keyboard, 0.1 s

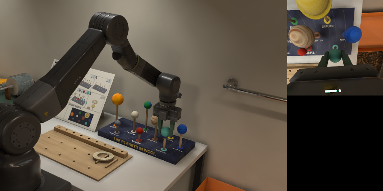R 140 618 1290, 4 100 7, 87 0 -49, 41. Base. Camera 731, 2 34 94, 100 -7 0

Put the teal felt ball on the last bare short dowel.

> f5 x1
